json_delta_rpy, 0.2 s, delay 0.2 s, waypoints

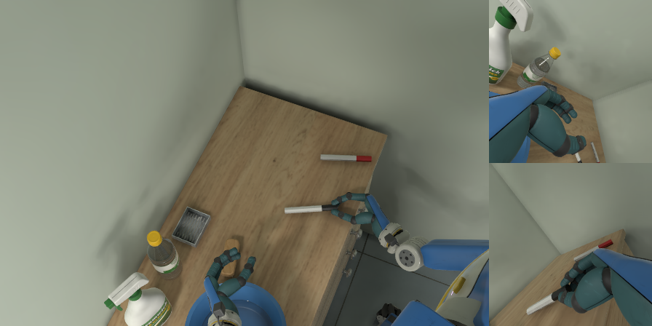R 485 -109 805, 81 56 -18, 58 -82 3, 6, tips 16 35 124, 24 56 125, 6 55 125. L 500 198 1013, 14 -99 -9, -86 -16 49, 34, tips 15 -23 124, 23 -71 125, 7 -72 125. Base. Camera 119 457 2247, 38 -30 -87, -71 -70 -7

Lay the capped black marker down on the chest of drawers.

{"right": {"position": {"x": -0.7, "y": 0.5, "z": -4.7}, "rotation": {"roll": -0.1, "pitch": 0.2, "yaw": 0.0}, "grip": 0.00, "thumb": {"thumb_x": -0.8, "thumb_y": 21.1, "thumb_z": -8.0}, "index": {"index_x": -2.4, "index_y": -11.3, "index_z": -4.6}, "middle": {"middle_x": -1.2, "middle_y": -8.8, "middle_z": -4.1}}, "left": {"position": {"x": -0.1, "y": 0.3, "z": -0.2}, "rotation": {"roll": 0.0, "pitch": -0.3, "yaw": -0.2}, "thumb": {"thumb_x": -0.1, "thumb_y": 0.0, "thumb_z": 0.0}, "index": {"index_x": 0.2, "index_y": -0.7, "index_z": -0.1}, "middle": {"middle_x": 0.0, "middle_y": -0.1, "middle_z": 0.1}}, "base": {"forward": 0.0, "left": -0.6, "turn_left": 0.0}}
